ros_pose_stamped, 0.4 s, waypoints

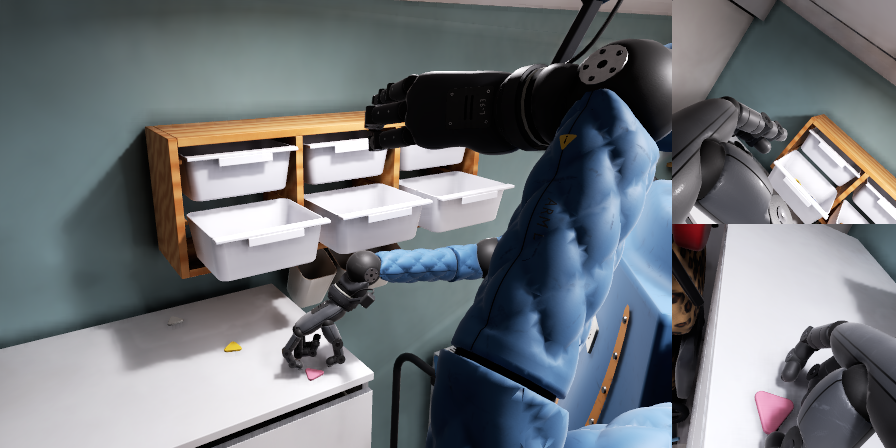R 571 -184 1223, -7 20 -98, 95 30 -1, 28, tips 17 16 108, 27 77 109, 6 44 75, -13 40 67. L 348 111 1762, 16 -95 -27, -99 -16 -2, 96, tips 17 13 122, 29 -106 124, 6 -107 125, -18 -107 121. Camera 318 676 1827, 22 -92 -32, -97 -24 0
right_pose: {position: {x: 0.5715, y: -0.1835, z: 1.2227}, orientation: {x: -0.589, y: -0.801, z: -0.058, w: 0.087}}
right_gripper: {position: 0.0277}
right_thumb: {thumb_x: 0.0174, thumb_y: 0.0159, thumb_z: 0.1078}
right_index: {index_x: 0.0267, index_y: 0.0765, index_z: 0.1089}
right_middle: {middle_x: 0.0056, middle_y: 0.0437, middle_z: 0.0745}
right_ring: {ring_x: -0.0131, ring_y: 0.0403, ring_z: 0.0665}
left_pose: {position: {x: 0.3482, y: 0.1112, z: 1.7617}, orientation: {x: 0.603, y: -0.524, z: 0.464, w: 0.384}}
left_gripper: {position: 0.0960}
left_thumb: {thumb_x: 0.0168, thumb_y: 0.0126, thumb_z: 0.1220}
left_index: {index_x: 0.0291, index_y: -0.1059, index_z: 0.1235}
left_middle: {middle_x: 0.0056, middle_y: -0.1069, middle_z: 0.1246}
left_ring: {ring_x: -0.0180, ring_y: -0.1070, ring_z: 0.1210}

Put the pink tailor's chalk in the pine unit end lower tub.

right_pose: {position: {x: 0.5705, y: -0.1813, z: 1.2007}, orientation: {x: -0.587, y: -0.803, z: -0.057, w: 0.086}}
right_gripper: {position: 0.0285}
right_thumb: {thumb_x: 0.0173, thumb_y: 0.0151, thumb_z: 0.1077}
right_index: {index_x: 0.0273, index_y: 0.0766, index_z: 0.1090}
right_ring: {ring_x: -0.0131, ring_y: 0.0403, ring_z: 0.0658}
left_pose: {position: {x: 0.3473, y: 0.1112, z: 1.7618}, orientation: {x: 0.602, y: -0.524, z: 0.464, w: 0.384}}
